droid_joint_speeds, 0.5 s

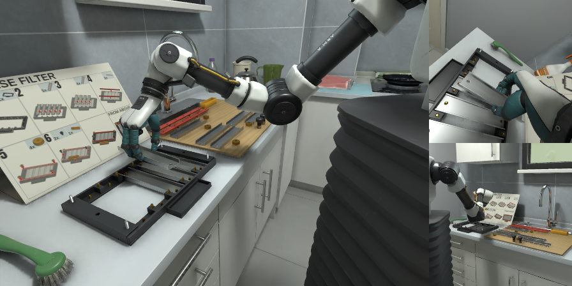R joints 30 20 91 46 -90 -39, 546 -279 85, 0 0 -100, 70 72 0, 33, tips 15 23 125, 23 70 125, 6 70 125, -10 43 56, -22 42 51. Torso joints 356. Base. Camera 450 285 359, -13 -90 -43, -99 15 -2

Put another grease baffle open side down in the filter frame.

[0.00, 0.00, 0.00, 0.00, 0.00, 0.00, 0.81, 0.000, 0.000, 0.000, 0.000, 0.000, 0.000, 0.000, 0.000, 0.000, 0.000, 0.000, 0.000, 0.000, 0.000, 0.000, 0.000, 0.002, 0.009, 0.255]
